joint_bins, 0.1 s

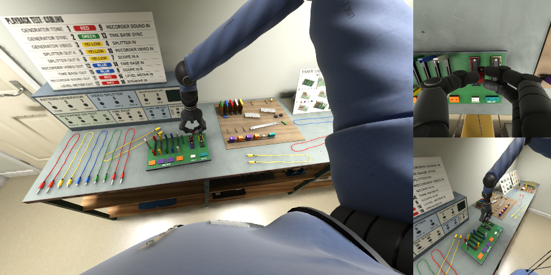R joints 114 13 -129 113 -51 9 -85, 662 0 95, 0 -1 -100, -1 -100 1, 6, tips 0 -16 159, 15 12 160, -15 12 160. Torso joints 703. Base. Head -7 52. Camera 132 -13 711, 61 -7 -79, -12 -99 0

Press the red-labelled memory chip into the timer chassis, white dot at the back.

126 126 128 126 128 127 126 0 128 128 128 128 128 128 128 128 128 128 128 128 128 128 128
